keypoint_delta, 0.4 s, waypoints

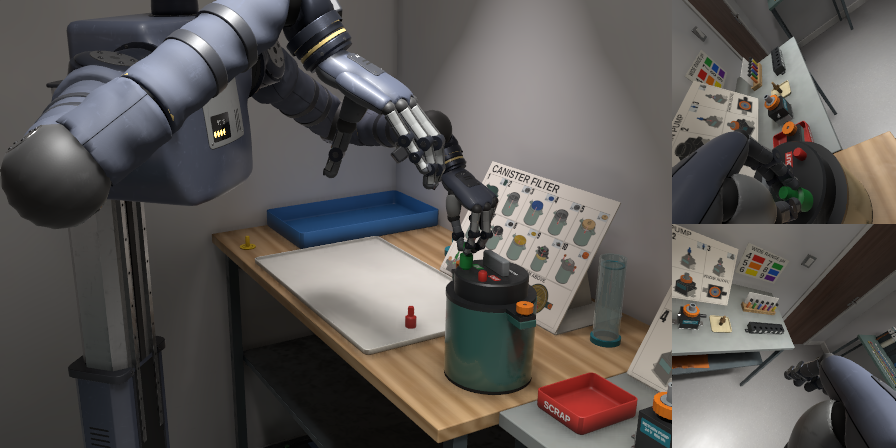R 48 217 865, 0 100 0, 95 0 -31, 96, tips 15 -12 123, 21 106 124, 4 106 125, -13 107 122, -28 104 102. L 230 479 1353, 1 100 -1, -64 1 77, 5, tips 16 -35 125, 24 -55 125, 6 -55 125, -10 -43 56, -22 -42 51. Base. Camera 1578, 0 31 95, 100 1 0

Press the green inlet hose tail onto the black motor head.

L500504500504501495497501503t501487496i498505498m499508496r500500500l501501501 B500500500
